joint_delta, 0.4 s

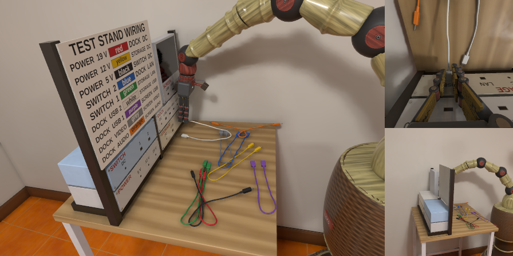R joints 32 36 21 62 5 51 -25, 699 -391 71, 18 -3 -98, 17 99 0, 15. Torso joints 115. Base. Camera 515 573 549, 14 -87 -48, -99 -10 -10

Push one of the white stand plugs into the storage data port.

R498511495487502498501485 B500500500
